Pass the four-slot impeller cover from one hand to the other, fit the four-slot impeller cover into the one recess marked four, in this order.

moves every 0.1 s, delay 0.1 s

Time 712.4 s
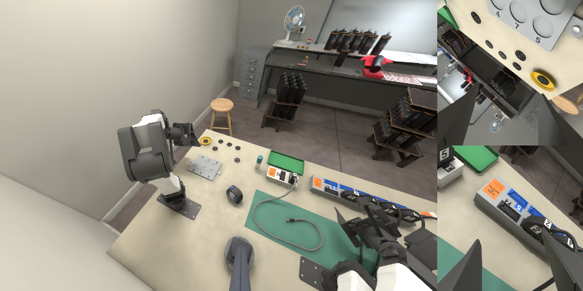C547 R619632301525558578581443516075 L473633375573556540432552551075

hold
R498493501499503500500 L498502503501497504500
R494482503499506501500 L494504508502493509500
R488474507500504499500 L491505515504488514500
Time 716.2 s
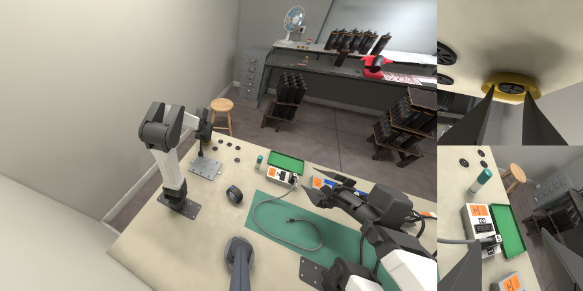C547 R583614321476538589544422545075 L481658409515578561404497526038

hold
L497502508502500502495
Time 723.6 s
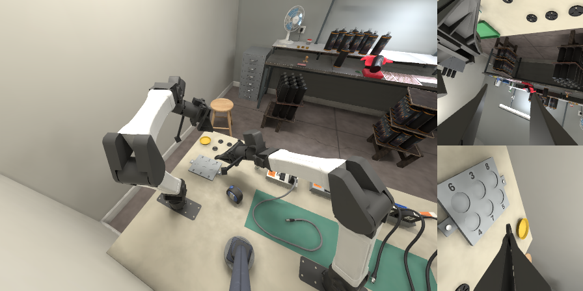C547 R497634356435553555462415537003 L493604376581554523467511594055

R491550502496506497500
R495542501497503498500
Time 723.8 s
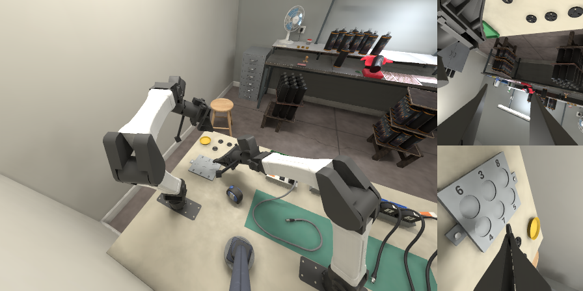C547 R495640357438556556461417540003 L493604376581554523466511593055

R498535500497502498500
R499527499
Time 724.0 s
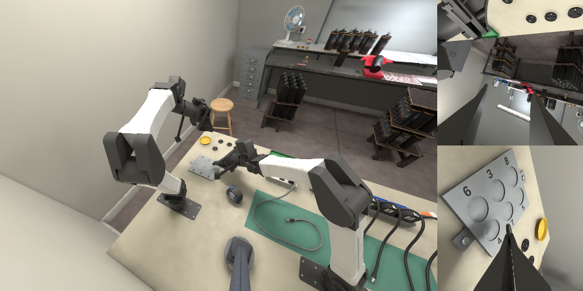C547 R495645357439557555461418541003 L493604376581554523466511593055

R499520499
hold
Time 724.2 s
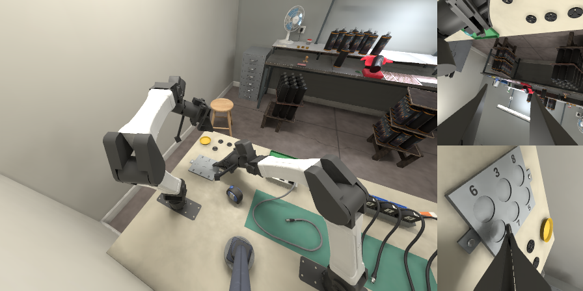C547 R495646357439557555460418541003 L493604376581554523466512593055

hold
R496518502500501501500
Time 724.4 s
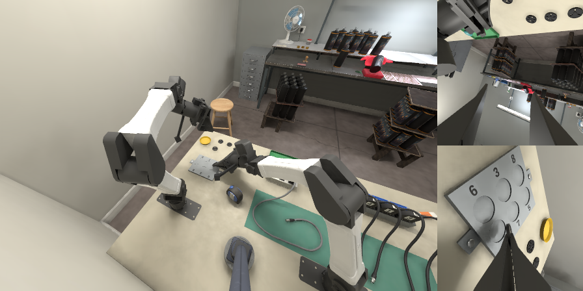C547 R495646357439557556460418541003 L493604376581554523466512593055

R494522505501501503500
R494527505
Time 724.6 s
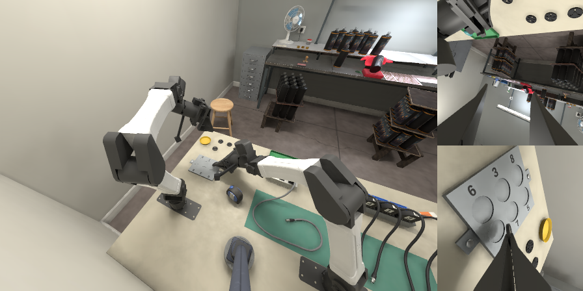C547 R494646358439556556461417540003 L493604376581554523466512593055

R496528503499501501500
R498523501
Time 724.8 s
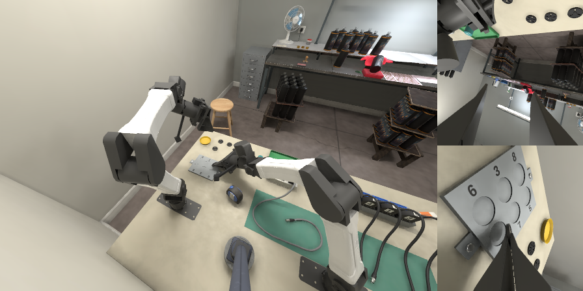C547 R494650358439555556462417540003 L493604376581554523466512593055

R499517499
R499513499499501500500
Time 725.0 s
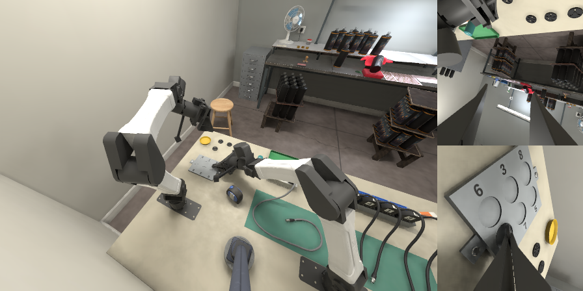C547 R493651359439555556462417540003 L493604376581554523466512593055

hold
hold
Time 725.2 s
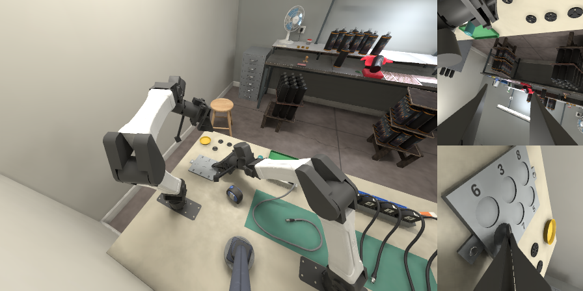C547 R493650359438555557462416540003 L493604376581554523466511593055

R499515499499501500500
R498514500
R498515500
R499516499
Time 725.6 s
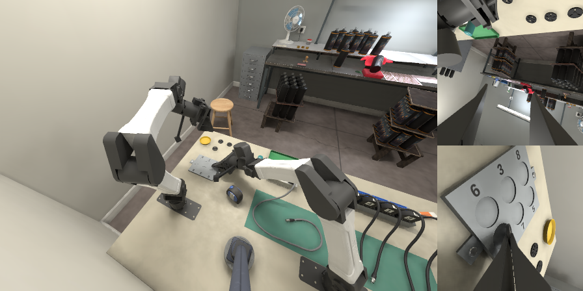C547 R493651359438555557462416539003 L493604376581554523466511593055

hold
hold
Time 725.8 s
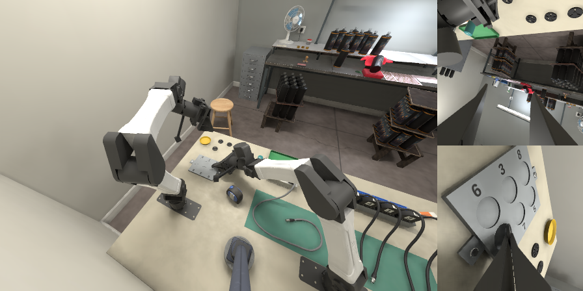C547 R493651359438554557462416539003 L493604376581554523466511593055

R499514499499501500510
R499515499499501500508
hold
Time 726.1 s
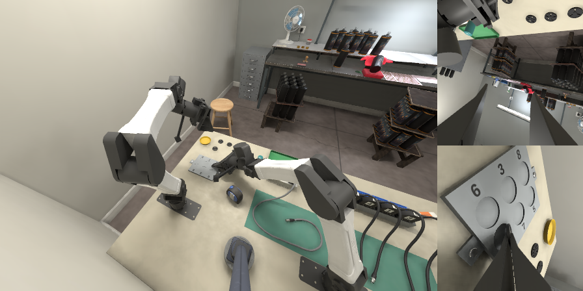C547 R493651359438554557463416539013 L493604376581554523466511593055

hold
R500515498498501499507
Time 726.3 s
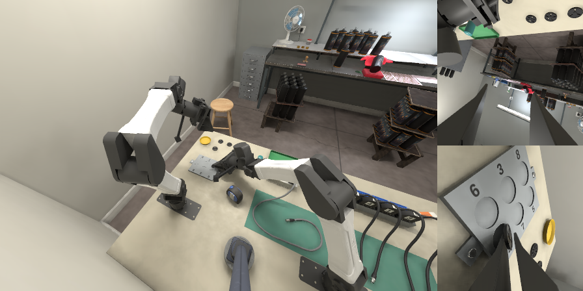C547 R493651359438554557463416539011 L493604376581554523466511593055

hold
hold
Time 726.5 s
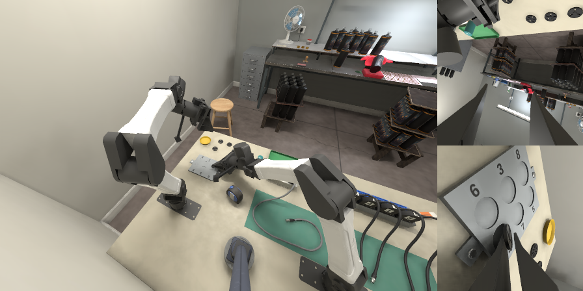C547 R493651359438554557463416539018 L493604376581554523466511593055

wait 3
R501512497499500499500
R506500495501499501500
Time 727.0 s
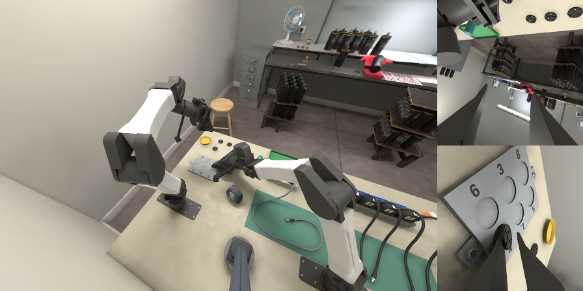C547 R493651359438554557463416539018 L493604376581554523466511593055

R512488492503498502500
R515485490
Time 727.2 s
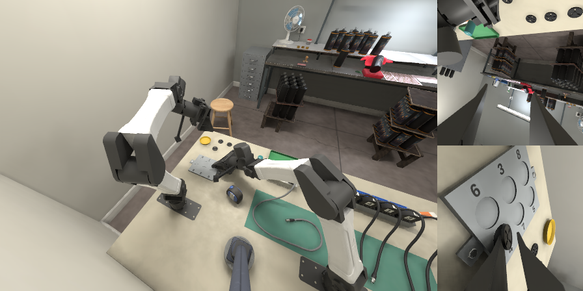C547 R494651359438553558463415539018 L493604376581554523466511593055

R513483489
R511485492
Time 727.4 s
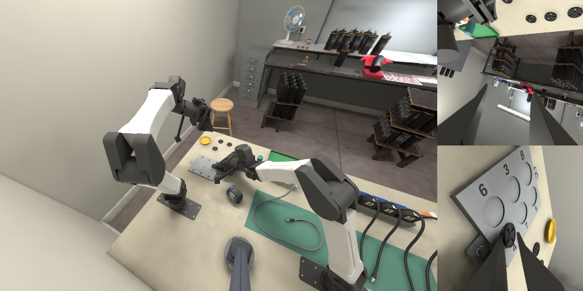C547 R496650358438553558463415538018 L493604376581554523466511593055

hold
R504489497502499501500
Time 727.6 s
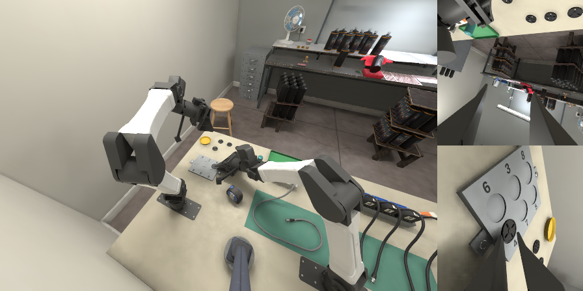C547 R497651357438553557463415538018 L493604376581554523466511593055

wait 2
R498495503499500499500
R493501508497500498500
